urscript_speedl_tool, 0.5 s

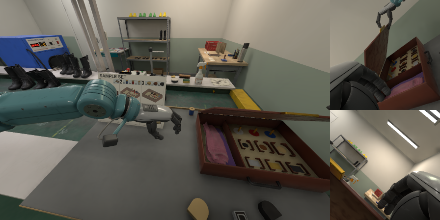R 499 200 245, 1 73 68, 0 -68 73, 28, tips 15 24 125, 21 67 125, 4 67 125. L 11 281 244, 31 95 9, -91 32 -28, 39, tips 15 -20 124, 21 -74 125, 4 -74 125. Base. Head 0 37. Camera 487, 0 60 80, 100 0 0

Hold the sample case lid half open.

speedl(in_tool([0.007, -0.087, 0.013, -0.07, 0.08, -0.09]), a=5) # right
rq_move(195) # right
set_thumb([-0.002, 0.003, 0.000]) # right
set_index([0.000, 0.000, 0.000]) # right
set_middle([0.000, 0.000, 0.000]) # right
speedl(in_tool([0.024, -0.049, 0.026, 0.31, 0.01, 0.02]), a=5) # left
rq_move(150) # left
set_thumb([0.000, 0.000, 0.000]) # left
set_index([0.000, 0.000, 0.000]) # left
set_middle([0.000, 0.000, 0.000]) # left
set_base([0.000, 0.000, 0.000])
set_head([0.00, 0.00])
